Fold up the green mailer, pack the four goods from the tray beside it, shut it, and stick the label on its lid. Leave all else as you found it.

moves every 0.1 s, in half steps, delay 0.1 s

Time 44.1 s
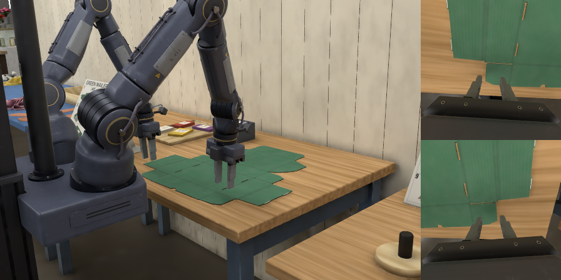C515 R510615559495600506567508426040e500489518 L447615628505600494567492426040e412485623

R499572502 L501572496
R499564502498498499500 L501564496
R497532501 L501532496
R490510505 L503512490
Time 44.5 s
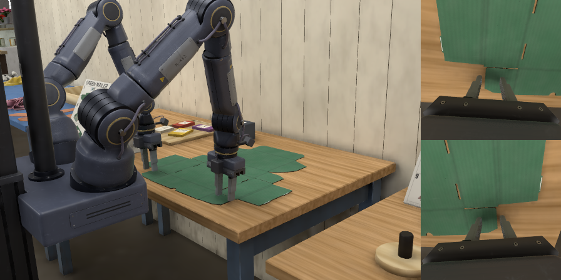C515 R510627559495600505568507427040e505497527 L447627628505600494568492427040e422494627

R486498510 L509500486
R488482511 L509482484
R491464508 L507464490
R488452513 L511454487
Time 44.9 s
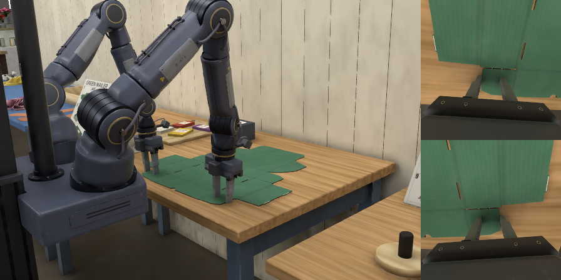C515 R509626561495600504567506426041e502494527 L449625626505600495568493427041e421491624

R482454517 L514454483
R479458521 L517456478
R476462524 L522460476
R472468529e488486490 L525468472
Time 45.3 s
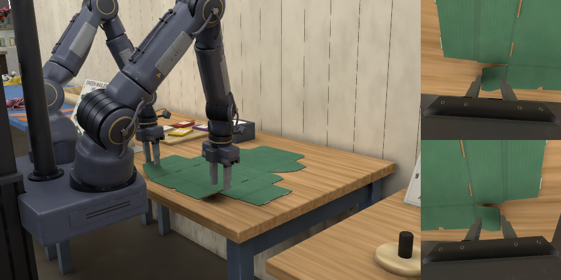C515 R506616563496600504567506426041e497488524 L451616624504600495568493427041e417485619

R469472532505500504500e493492489 L529472469495500494500
R466476535512500510500e503496482 L532476464491500489500
R465482537518500516500 L535480461484500484500
R463490539521500519500 L536490459481502481500
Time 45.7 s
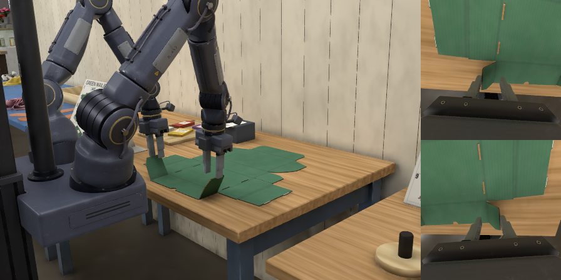C515 R500609570492599508567511427041e497487521 L456609618508599491568488427041e414483618

R463500539521500519500 L536500459479502481500
R465514537521498519500 L535516463479500481500
R470530530521500519500 L529530469479500481500
R478544523521500519500 L520544477477500480500
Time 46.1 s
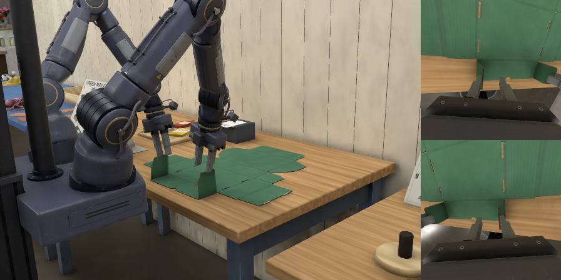C515 R493608578480595522565530430038e503491517 L464608610521595478565470430037e411486627

R486556512523500522500 L513556485477500478500
R484534516526500523500 L516536484474500475500
R484526512528500524500 L510526482473500473500
R486528512525500520500 L509526486476500476500
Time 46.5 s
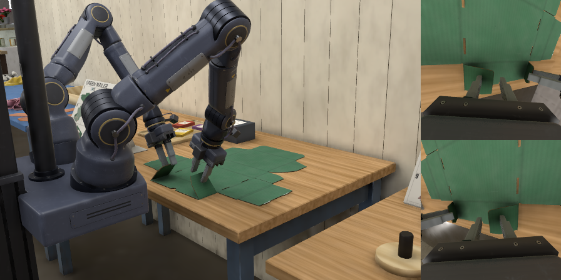C515 R490617581465586537558551436040e517508508 L468617606535586462558448438040e404505647

R490532512520500517500 L510530488483500482500
R494520506512500510500 L507522492490500491500
hold
hold
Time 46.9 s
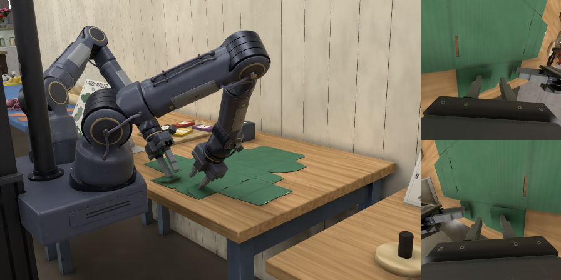C515 R488621583457577547552564443039e523520502 L469621604544577453552436444039e399516655

R499490496488500490500 L494490500510502509500
R503474490477500480500 L490474505521502521500
R509462486472500475500 L486462510526500525500
R512460481472500475500 L483458514528498524500
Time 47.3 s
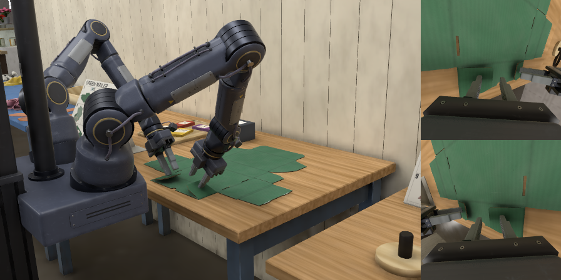C515 R489618582464585538558553437040e515505512 L468618605535585461557447437040e408501643

R517462480474500475500 L479462519528500524500
R520464477474500475500 L478464523528500525500
R520464475472500475500 L478462524528500525500
R525460474472500476500 L478458531528500524500
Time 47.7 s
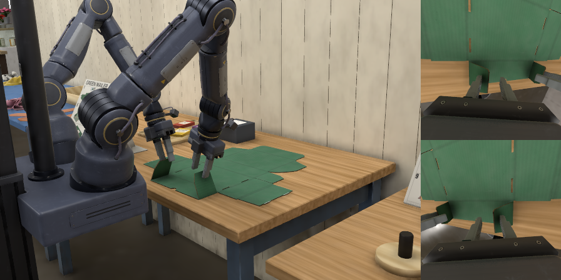C515 R493611578481596521565528430040e499489521 L464611609520596478565471430040e414485622

R547462471479500481500 L475460553523500520500
R572470466486500485500 L472468575516498516500
R591480464490500491500 L473480594510498509500
R597492465 L473492600505500504500
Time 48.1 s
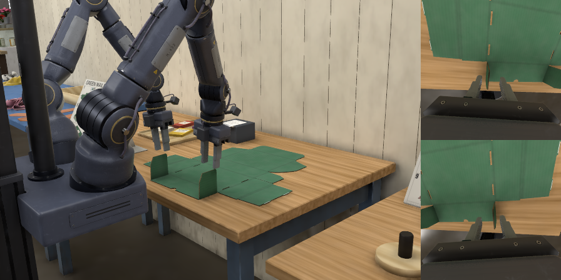C515 R505604571494600508567510427040e494484519 L459603622507599492568490427040e411480616

R601504467496500499500 L476504604
R598516470 L480516598
R593530477 L485530594502500501500
R591540483501500498500 L490540593
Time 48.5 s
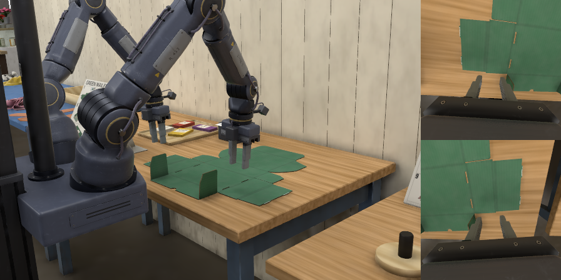C515 R526605565494600505568508427040e502491516 L454605644506600494568491427040e409486626

R591546484 L493548594
R582544486 L494544586
R551526491 L495526551
L497508516
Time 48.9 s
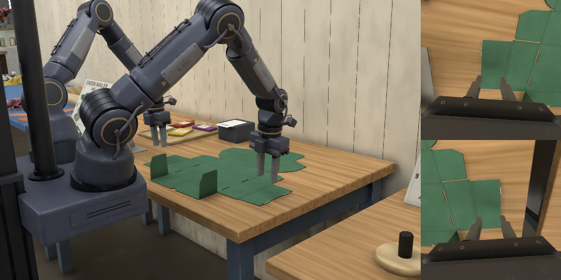C515 R545615562494600505568508427040e511501517 L453615663506600494568492427040e411495636

R499498497 L498498499
hold
hold
hold
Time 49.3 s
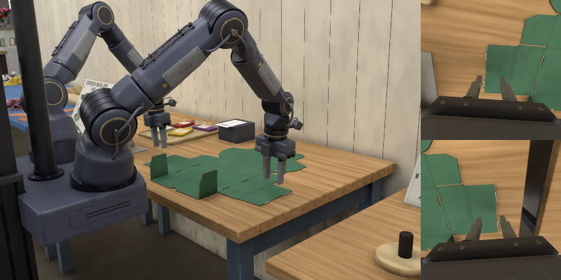C515 R546615562495600505568508427040e511501517 L453615663506600494568492427040e411495636

R497498501
L496498499
hold
hold
hold
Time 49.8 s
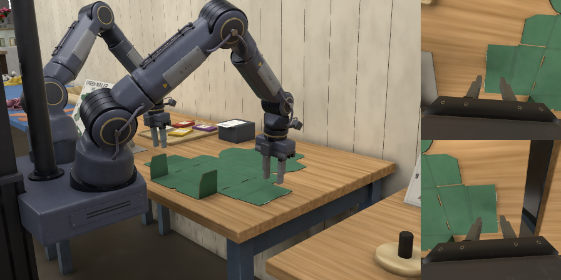C515 R546615562495600505568507427040e511501517 L452615663506600494568492427040e411495636

R500540500 L501540498499500502500
R499574502 L503574499
R501568503500502500500 L503568499
R499534502 L503534497
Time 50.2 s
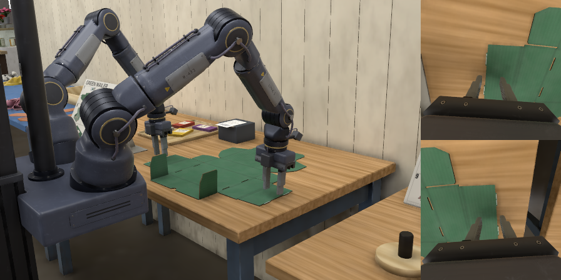C515 R546626563494600505567508426040e515508521 L453626663505600494568492427040e416502640

R490510505 L505510489
R484498512 L511498485
R486480512e494492498 L511482485
R491462508 L507464490
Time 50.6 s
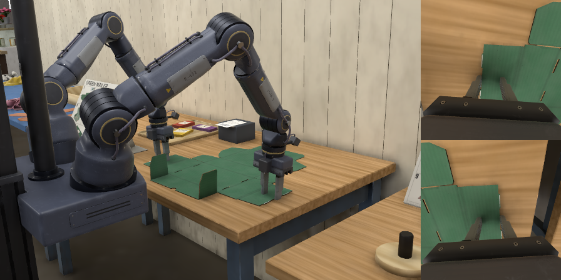C515 R544627564495600505567507426041e515508521 L454627662504600495568493427041e417502639

R488454513 L511454487
R482454517 L514454481
R478458523 L520458477
R475460526 L523460474
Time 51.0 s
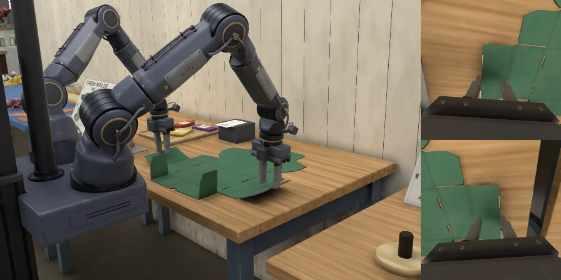C515 R542617566496600505567506426041e511502520 L456617660504600495568494427041e415496634

R472464529505498504500 L527464469495502496500
R469468532508498507500 L530468465492502493500
R466474535512500510500 L533472462489500488500
R465476537515500513500 L533478460486500485500
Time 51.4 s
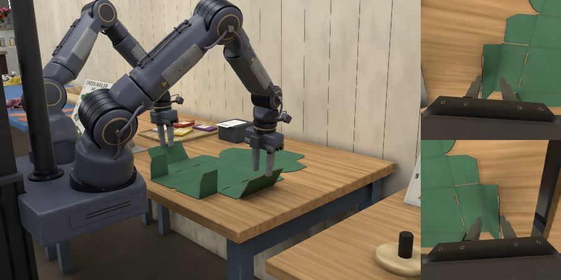C515 R537610572492599509567512427040e508498520 L462610654507599491568488427041e413493632

R465482537518500516500 L534486458482500484500
R465492537518500516500 L535494456480500483500
R466506535520500517500 L534510458481502481500
R469518532521500519500 L530526463479502481500
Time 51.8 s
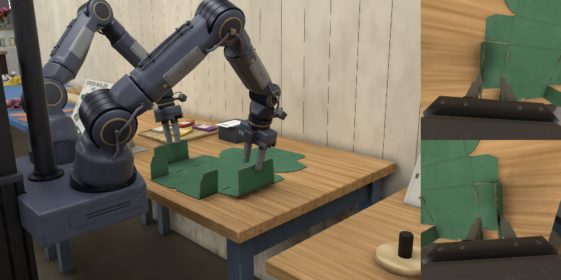C515 R530609580481596521565528429040e511501517 L469608646519596480565472429039e410494635

R475530526521500519500 L524540472477500480500
R476536524521500519500 L517552478477498480500
R479536521519500519500 L517544480479500481500
R483534515518500516500 L512532481483500482500
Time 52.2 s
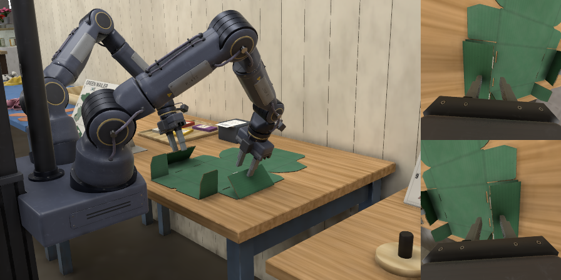C515 R525616585468588535559547435040e518511512 L474616641531588465560453435040e408504645

R491524508 L506520487489500488500
L502508494
R498500499
hold
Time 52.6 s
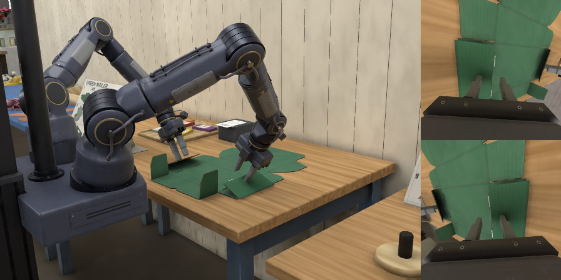C515 R524619586465585539557552437040e520515511 L475619639536585461557447437040e406508649

R499498497 L496496499501500503500
R505486489490500491500 L490486505510500509500
R512474481481500481500 L483474514519500519500
R517468478476500478500 L479468519524500522500
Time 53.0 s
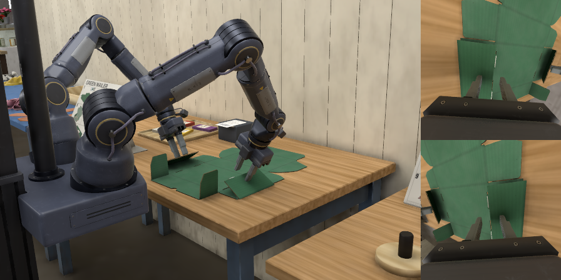C515 R525616585471590533561544434040e517509514 L473616641529590467561456434040e409503644

R520470477474500477500 L479470521526500523500
R523472474474500477500 L476472528526500523500
R530466472474500475500 L475466534526500523500
R538452485477500478500 L489452543523500522500
